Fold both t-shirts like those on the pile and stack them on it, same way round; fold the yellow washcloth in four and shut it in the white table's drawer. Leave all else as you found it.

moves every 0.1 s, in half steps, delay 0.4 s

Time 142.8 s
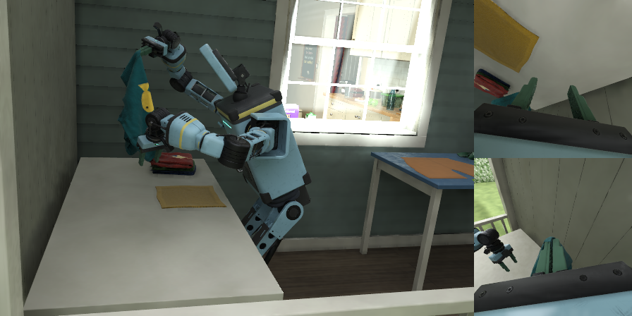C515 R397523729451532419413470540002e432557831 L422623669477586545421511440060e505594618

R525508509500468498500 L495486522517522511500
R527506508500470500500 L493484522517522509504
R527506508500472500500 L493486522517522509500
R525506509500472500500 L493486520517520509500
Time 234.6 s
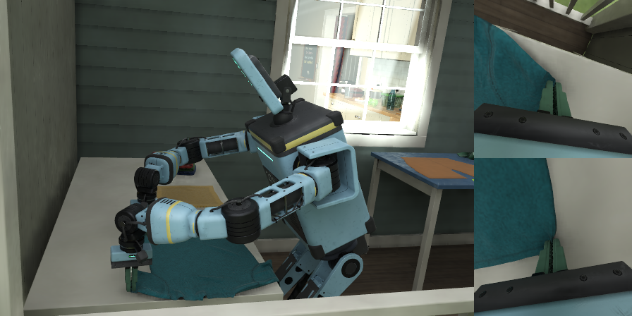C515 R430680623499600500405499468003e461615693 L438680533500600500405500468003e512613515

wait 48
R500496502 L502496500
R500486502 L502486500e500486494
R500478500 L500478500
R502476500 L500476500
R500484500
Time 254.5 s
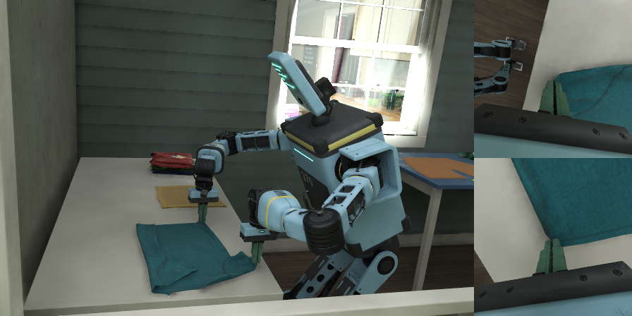C515 R479676654500600500405500468002e499613729 L530676579500600500405500468002e566615511

R488488497503500488500 L465466488504500492500
R486488495503500488500 L463466488504500492500
R486488495505500488500 L461466486504500492500
R484488495505500488500 L457464484503500490500
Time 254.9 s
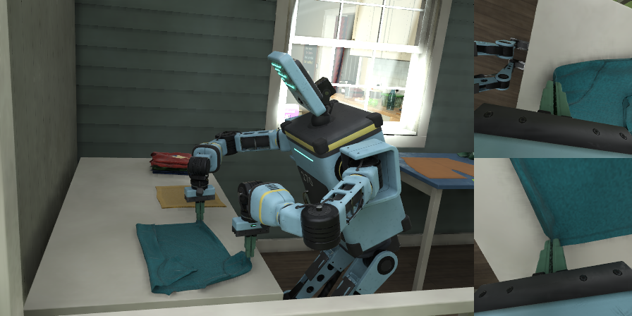C515 R477673654507600502405507468002e498612726 L523669577506600502405506468002e564612511

R484490495503498488500 L457466484503500490500
R484490495503500486500 L457470484503500490500
R484490493505500486500 L455472485503500488500
R482492493505500486500 L453476485503500488500
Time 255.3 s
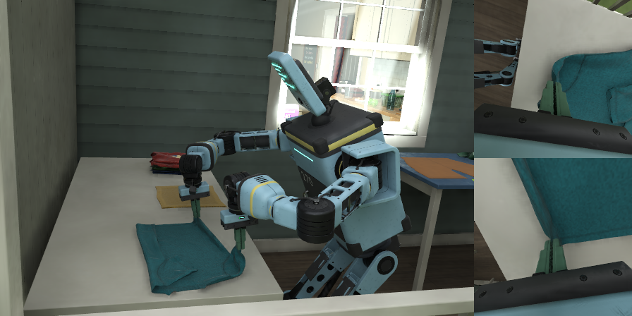C515 R474671652516599506407517469002e496611721 L515661574512599505406513468002e560608513

R482494495505500486500 L451480485503500490500e469484526
R482496495505500486500 L451488483503500490500e470486528
R484498495505500486500 L455490485503500490500e470490530
R492500496 L473496490502500492500
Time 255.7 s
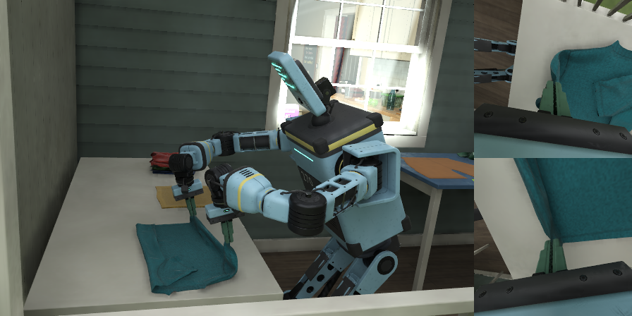C515 R470668651526596509409528469002e495610714 L505654571521598507408522469002e555606517

R498500498
L500500500
hold
hold
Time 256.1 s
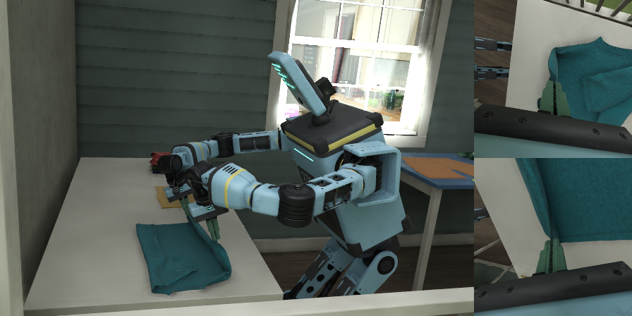C515 R466668650536592512412538470002e494610705 L495652568528595510410530469002e548603523

hold
hold
R504500502 L504500500 B502500500
R506500502 L508500502 B503500500
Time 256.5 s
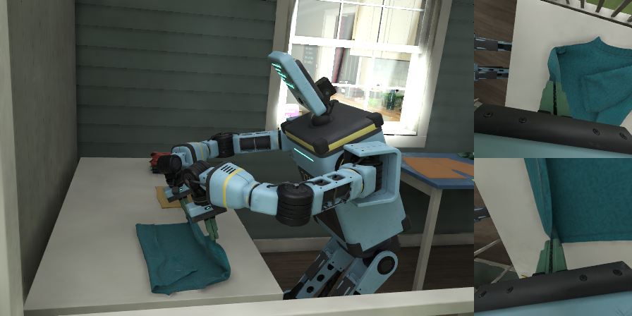C515 R467668650536593512412538470002e494610704 L495652568529595510410530469002e547603524

R508500502500500498500 L508502502 B505500500
R512500503 L510502503 B506500500
R514500505 L514500505 B508500500
R516500505 L518500505 B509500500
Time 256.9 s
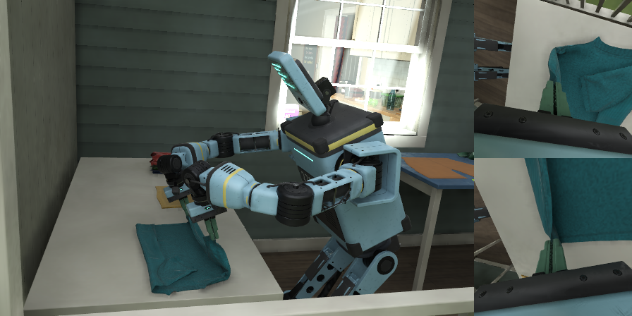C515 R467668650536593512412538470002e494610705 L495652568528595510410530469002e547603524

R518500505 L520500505 B510500499
R522500507 L522500505 B511501499
R524500507e501496520 L524500507 B513501500
R526500506 L527500508 B514500500
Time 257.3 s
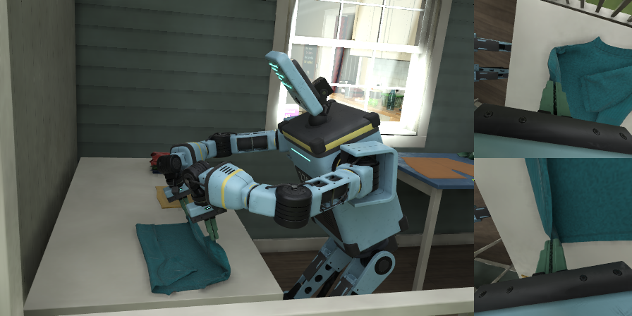C515 R467668650536592512413538470002e491610706 L495652568528595510410530469002e545603522

R526500506 L527502508 B515500500
R529502508 L529500510 B515500499
R531500508 L531500508 B516500499
R531498508 L531500508 B516501499
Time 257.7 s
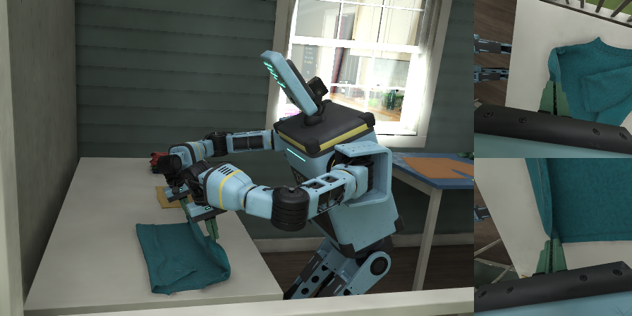C515 R467668650536592512412538470002e487610709 L495652567528595510410530469002e543604518

R531500510 L531500508 B516501500
R533500508 L533500508 B516500500
R533500508 L533500508e515496487 B517500500
R531500510 L533500510e515494487 B517500499
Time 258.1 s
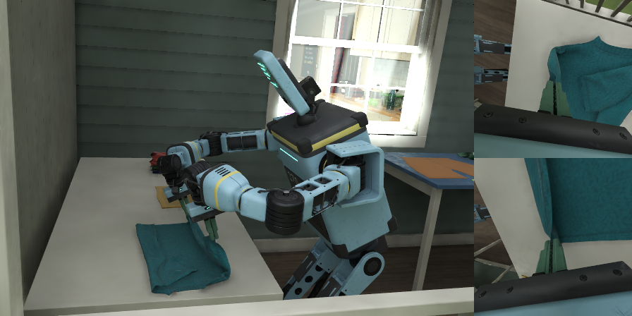C515 R467668650536592512412538471002e482611712 L495652568529595510410530470002e539605514

R529500508 L531500508 B516501499
R531500508502498500500 L531500508 B516501500
R531500508 L529500508 B515500500
R527500508 L527500508 B514500500
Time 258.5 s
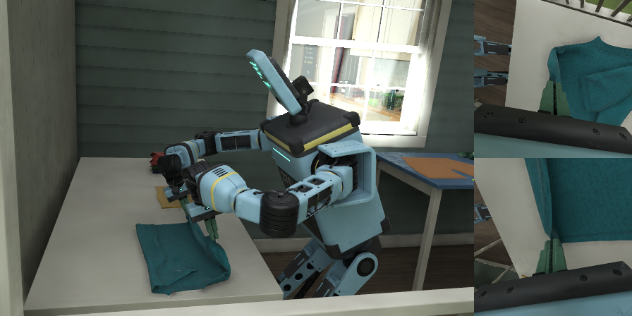C515 R467668650536592511412538471002e476612715 L495652568529595510410530470002e536605509

R527500508 L527500508 B514500499
R524500505 L524500507 B513500499
R522500505500500498500 L522500505502498500500 B511500500
R518500505 L520500505 B510501500
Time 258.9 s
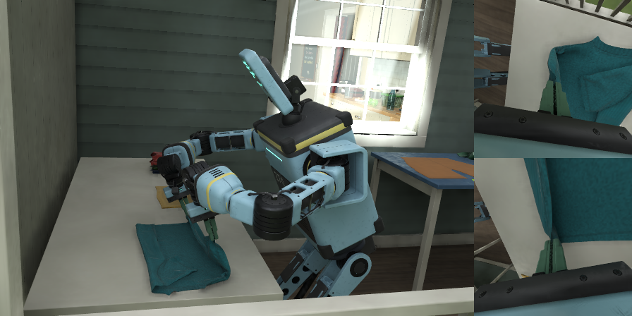C515 R466668650536592513412538470002e471612717 L495652567529595510410530470002e531605505

R518498505e501494510 L518498505500500500500 B509501500
R514500503 L514500505 B508500500
R510500503 L510500503 B506500500
R508500504 L508498504 B504500499
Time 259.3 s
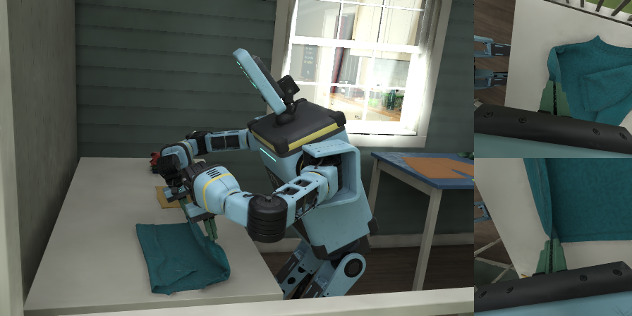C515 R466668650537592512413539470002e467613718 L495652567529595510410531469002e528605502

L506500502 B503500499
R504500502 L504500500
hold
R500500500
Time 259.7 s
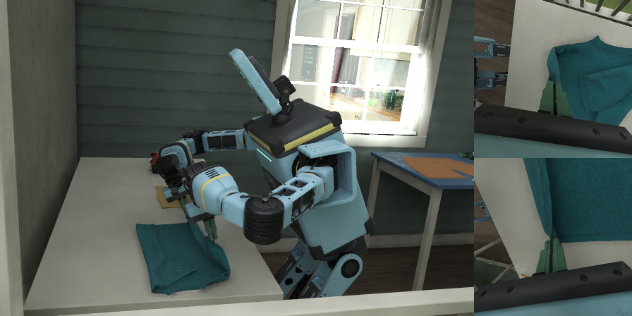C515 R466668650537592512413539470002e464612718 L494652567529595510410530470002e526606500

hold
hold
hold
hold
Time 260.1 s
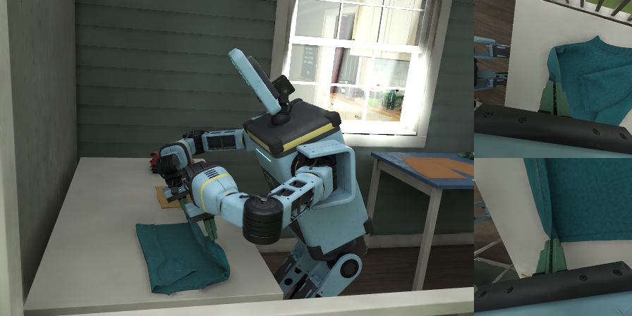C515 R466668650537592512413539471002e463612719 L494652567529595510410530470002e525606500

hold
R494500498502500494500 L482502493502500496500
R488502495503500488500 L461504486503500490500
R484504493505500486500 L451510483505500488500
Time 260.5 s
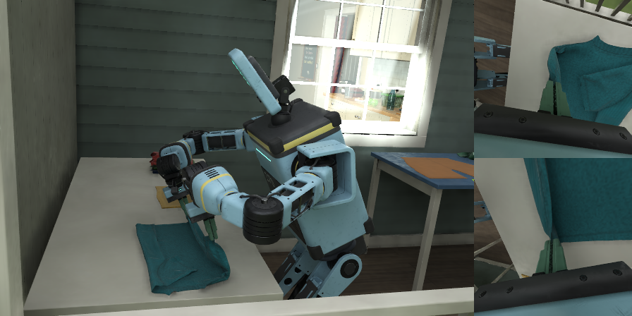C515 R466668650537592512413539471002e463612719 L494652567529595510410530470002e525606500

R482506493505500486500 L451514483505500488500
R484508495505500486500 L453518483503500490500
R484510495505500486500 L455522485503500490500
R484510495505500486500e492502470 L455528485503500490500
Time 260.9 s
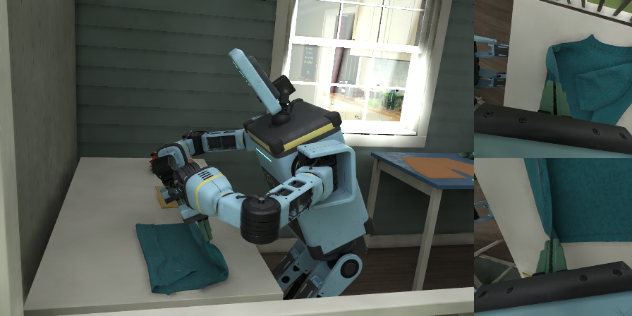C515 R464668649542590514415544471002e463613717 L489652566533594512411535470002e524606501

R484510495505498486500e492496468 L457530484503500490500
R486510495505500488500e492496468 L459532484503500490500
R486512495503500488500e494498470 L459532486504500492500e472498528
R486514495503500488500e494498470 L463534488502500492500e470492530
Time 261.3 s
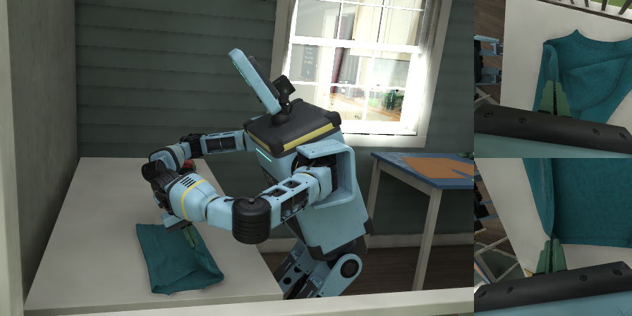C515 R461670648552584517420554473002e461615711 L479657562541590515415544471002e518609506

R486512495503500490500e494498470 L463530488502500492500e470498534
R488512495503500490500e496500470 L465532488504500492500
R490510497503500490500e496500472 L467530488504500494500
R490510497504500492500 L471528490502500494500
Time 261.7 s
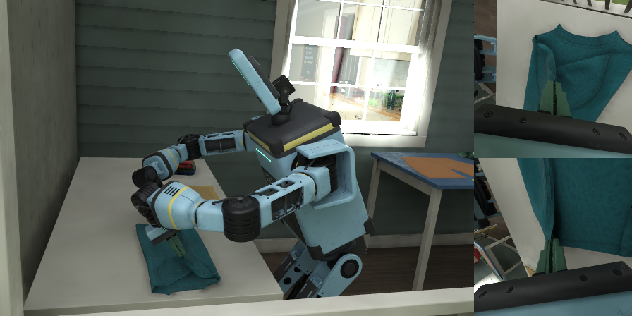C515 R457672647560578520426563475002e460614705 L470664559548586517418551473002e512611512

R492510496504500494500 L475524491502500494500
R496506498502500496500 L486516495
L496506498
hold
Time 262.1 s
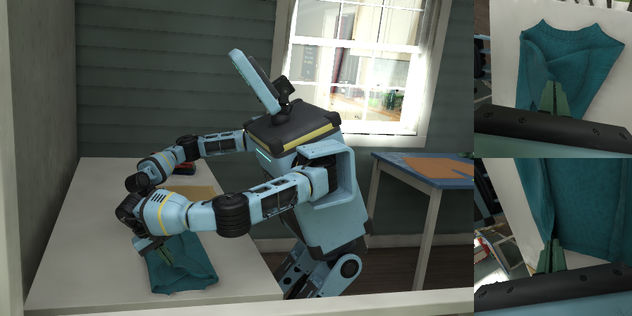C515 R455674646565573522431569477002e459614698 L462670557553583519421556474002e506612519

hold
R498500500500500498500
L498500500
L494502500
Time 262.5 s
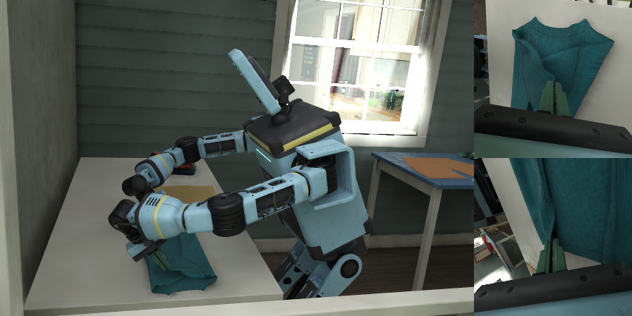C515 R454676646567571522433571477002e459615695 L460673556554582519422558474002e503614524

R498502498e498490494 L488504501
R496502498e497486490 L486504501
R494502498500500500510e498488492 L488504501500500500510
R494502498500500500506 L492504500500500500506
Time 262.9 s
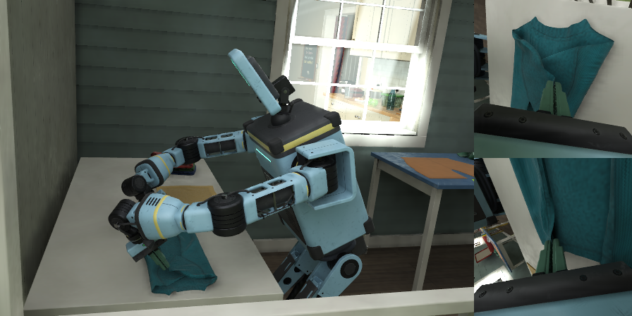C515 R454676646567570522433571477002e459615695 L459673556554582520422557474002e503613524

R496502498500500500506 L494502498500500500507
R496498498 L494498498
R494500498500500502508 L494498498498500502503
R486496495496500508500 L486496497496500506500
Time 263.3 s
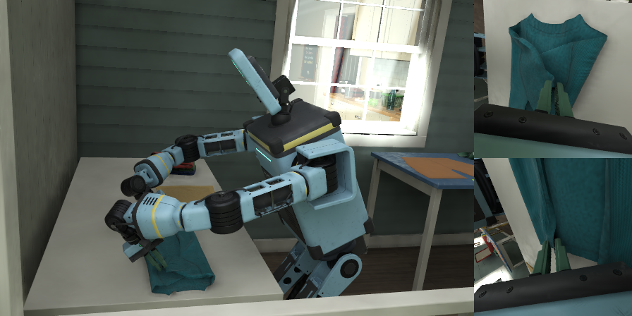C515 R453676646567570522433571477012e458613693 L457674556554582520422558474012e501613528

R475492491495500516500 L475492491495500512500
R471490492493500520500 L471490490495500514500
R473488490493502520503 L473488490495502516504
R487482483497508520500 L480484495499512516500
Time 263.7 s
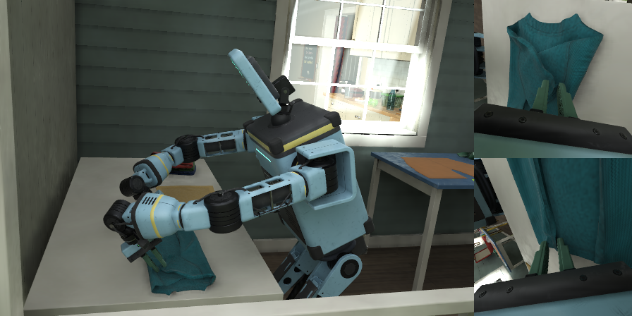C515 R452676645567571522433570477017e458613692 L455674556553582519422557474016e501614529

R503476476501516520500 L484480501505522514500
R508472471503522520500 L488478503507528514500
R508472471503522520504 L488476503505528514504
R508472471503520520500e498468508 L488476503505528514500e502478492
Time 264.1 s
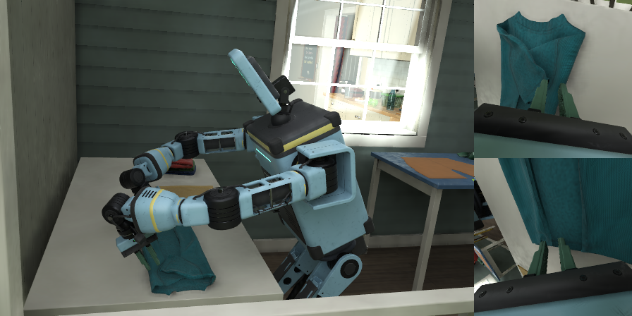C515 R446673643556581518423559475020e458609694 L450671554544588515416547473020e500611529

R508472471503520520500 L488478503507528514500
R508472471503522520500 L486478503507528514500
R510474471503522520503 L488480503505528514500
R514482463501526518500 L490484505505528512500
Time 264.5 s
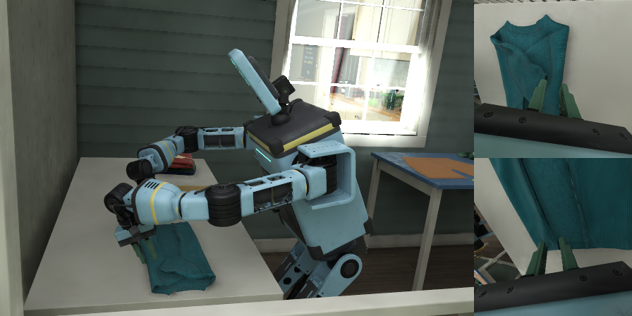C515 R448668637545588512412546488024e457604698 L447666554537592511408538493024e500608527

R521490455497530516500 L492492504504530508503
R523496451495534514500 L492496504504530508500
R523496451495534514500e499488488 L492494504504528508503
R523496449497534514500e499484480 L494494504502528508500
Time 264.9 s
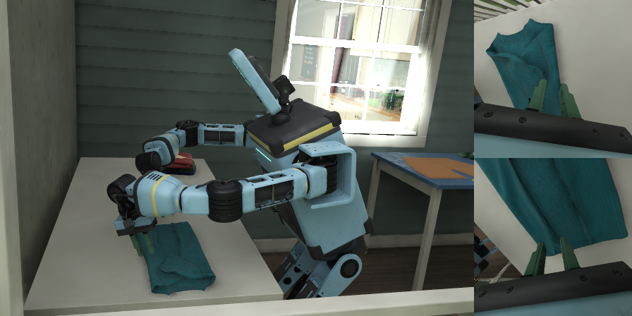C515 R449662631533594508405532504027e457598698 L444662555530595507405528514024e501604525

R525496448497532514503e499486478 L494496504502530508500
R525498450497532514500e499488476 L494498504504530506500
R521496453495534516500 L492496502504528506500
R521494451495534516500 L492494504504528508500
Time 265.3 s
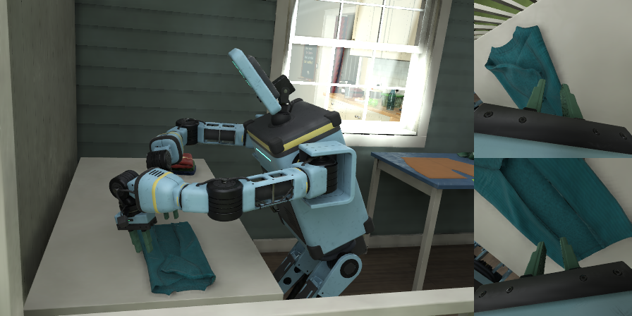C515 R454661620522597498406522527027e457596696 L443661556526597505409522536028e501603525

R523494451495534514500 L494494504504530508503
R523496453497534514500 L494496504502530508500e502490496
R521496453497534516500 L492496504502528508500
R523496453495532516500 L492494504504528508500
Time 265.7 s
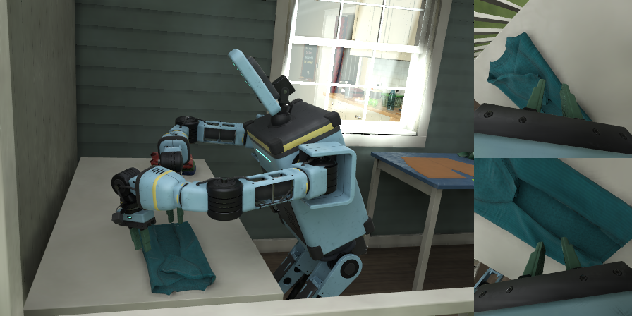C515 R459660609509599491414512549030e456593691 L441660557521598502419517556028e501603525

R523496453495532514503 L494496504504528506500
R523494453495534514500e513480443 L494496506504528506500
R521494453497534516500 L492496506504530508503
R521494455497534516500 L492496504502530508500
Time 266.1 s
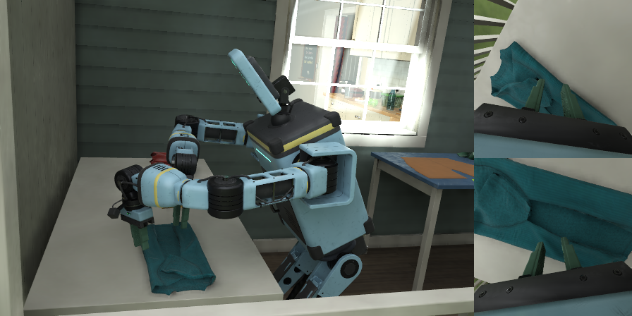C515 R464659599495599488428505569030e457590682 L440659558516599500432510573031e501601524

R523496455497534514504 L494496504502528508500
R523494455495532514500 L492494506504528508500
R522494459495530514500 L492496506504528508500
R513496475497520510500 L496498504502518504500
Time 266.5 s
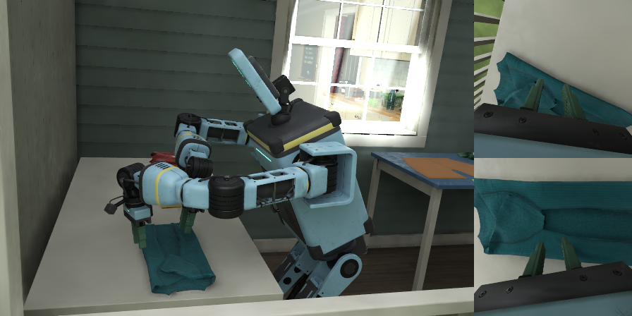C515 R469658588480597488446499584030e460586669 L438658559510599500449505586034e502601523

hold
R500500500
R500500500 L500500500
hold
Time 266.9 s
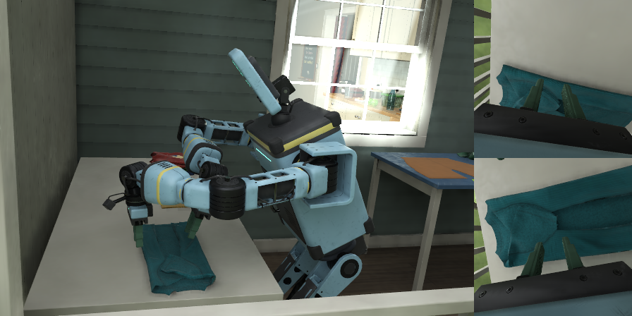C515 R474657579468594491467498594034e465585656 L437657560505600501468500595034e502601522

B498504500
B495510500
B491518500
B488524500
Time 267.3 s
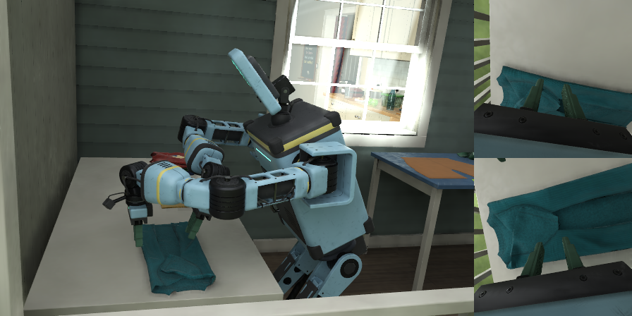C515 R474657579467594491468498595034e466585654 L437657560505600501468500595034e502601522

B485529500
B484532500
B483533500
B484533500
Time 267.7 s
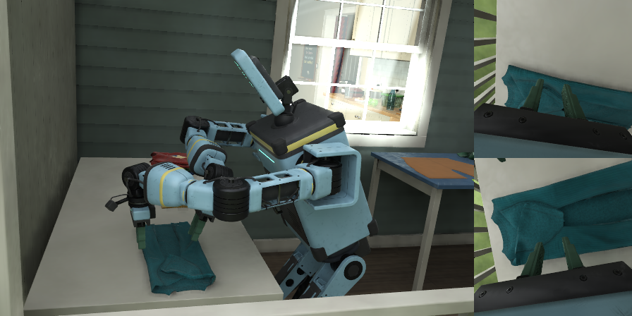C515 R477657575467594491468498595034e468585651 L441657556505600501468501595034e505601519

B485531500
B487527500
B489521500
B492515500
